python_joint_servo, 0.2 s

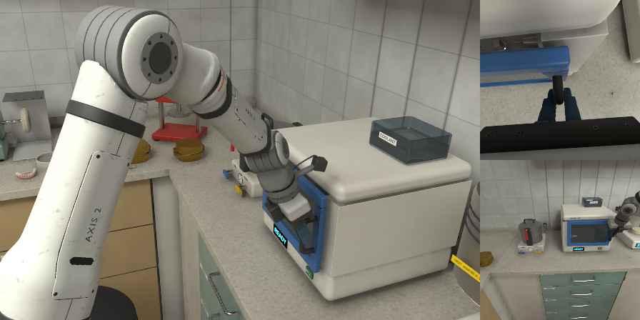R joints -32 24 109 -28 29 55, 570 263 178, 42 0 -91, -1 -100 0, 12. Torso joints 565. Camera 158 -418 703, 33 85 -41, 93 -36 1
arm.servo_j([-0.564, 0.417, 1.902, -0.485, 0.505, 0.964])
arm.gripper.move(0.012)
torso.move(0.565)

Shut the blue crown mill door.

arm.servo_j([-0.550, 0.422, 1.890, -0.464, 0.489, 0.919])
arm.gripper.move(0.000)
